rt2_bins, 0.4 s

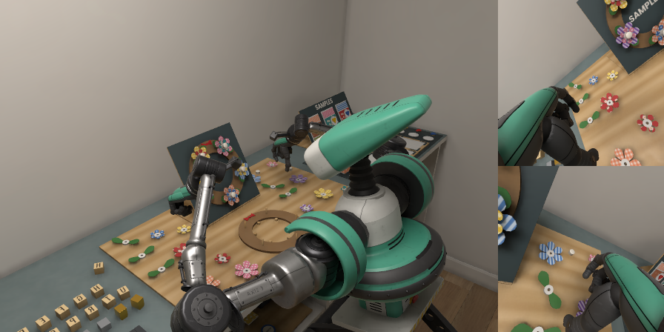R 575 -294 113, 0 0 -100, 93 -36 0, 43, tips 15 5 123, 15 82 115, 6 44 74, -10 40 66, -21 39 60. L 442 268 206, 0 0 -100, -100 5 0, 43, tips 15 -5 123, 15 -82 115, 6 -44 75, -10 -40 66, -21 -39 60. Base. Camera -290 842 829, 60 -66 -45, -75 -67 -2

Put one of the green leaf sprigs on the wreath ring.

0 135 134 89 127 127 89 194 129 140 119 129 124 127 128 128 128 128 128 128 128 128 128 167 151 75 128 127 108 194 129 116 119 128 132 127 128 128 128 128 128 128 128 128 128 128 128 128
